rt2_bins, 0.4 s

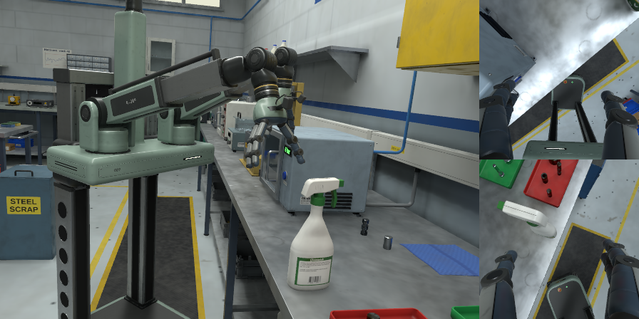R 721 -176 301, 36 -13 -92, -34 -94 0, 126, tips 0 -75 146, 12 74 147, -12 74 147. L 535 152 325, 0 0 -100, 0 -100 0, 126, tips 0 75 145, 12 -74 147, -12 -74 147. Camera 1132 -914 457, -56 80 -19, 81 58 7

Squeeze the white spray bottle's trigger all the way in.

0 158 160 129 118 91 106 0 128 128 128 128 128 128 128 128 128 128 128 128 128 128 128 0 128 128 128 128 128 128 128 128 128
